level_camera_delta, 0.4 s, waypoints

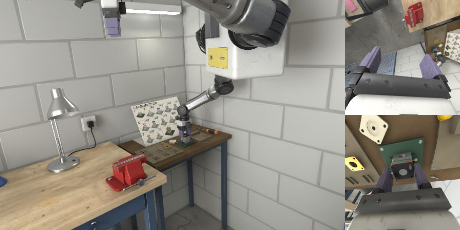R 50 560 1495, -1 100 -1, 78 2 63, 52. L -198 -73 851, 0 100 0, -16 0 99, 94. Base. Camera 618, -2 27 96, 100 6 0

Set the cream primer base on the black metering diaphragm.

R500480500502500499499 L500500500 B500500500
